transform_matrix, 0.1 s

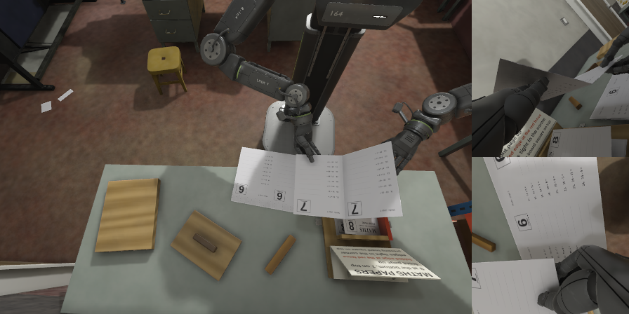R 489 -63 847, 85 53 -3, 3 -10 -99, 0, tips 13 36 104, 18 46 105, 4 43 105, -11 40 102, -23 42 92. L 478 120 865, 38 -28 -88, -71 53 -47, 25, tips 47 -87 63, 22 -121 81, 4 -129 86, -15 -122 82, -33 -100 75. Base. Camera 795 -216 1484, -40 -11 -91, -18 98 -4
right matrix: 0.525 0.028 0.851 0.489 -0.845 -0.096 0.525 -0.063 0.097 -0.995 -0.026 0.847; gripper: 0.000; thumb: 0.013 0.036 0.104; index: 0.018 0.046 0.105; middle: 0.004 0.043 0.105; ring: -0.011 0.040 0.102; little: -0.023 0.042 0.092
left matrix: -0.597 -0.708 0.377 0.478 -0.803 0.526 -0.282 0.120 0.002 -0.471 -0.882 0.865; gripper: 0.025; thumb: 0.047 -0.087 0.063; index: 0.022 -0.121 0.081; middle: 0.004 -0.129 0.086; ring: -0.015 -0.122 0.082; little: -0.033 -0.100 0.075
base: 0.000 0.000 0.000

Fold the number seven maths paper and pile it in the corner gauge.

right matrix: 0.554 0.029 0.832 0.490 -0.826 -0.108 0.554 -0.013 0.106 -0.994 -0.036 0.843; thumb: 0.013 0.046 0.100; index: 0.017 0.039 0.103; middle: 0.004 0.042 0.104; ring: -0.010 0.038 0.101
left matrix: -0.614 -0.721 0.321 0.486 -0.789 0.562 -0.249 0.131 -0.001 -0.406 -0.914 0.887; gripper: 0.026; index: 0.022 -0.121 0.082; middle: 0.003 -0.129 0.086; ring: -0.015 -0.121 0.082; little: -0.034 -0.103 0.071
